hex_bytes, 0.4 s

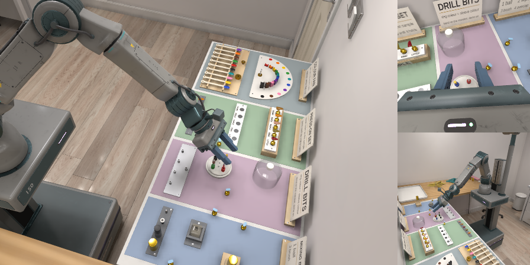R 137 777 530, 68 66 -33, -43 -1 -90, 44. Base. Camera 877, 4 79 62, 100 -6 0

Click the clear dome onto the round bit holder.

AA16A9B2B7FB86B8089A9800800800
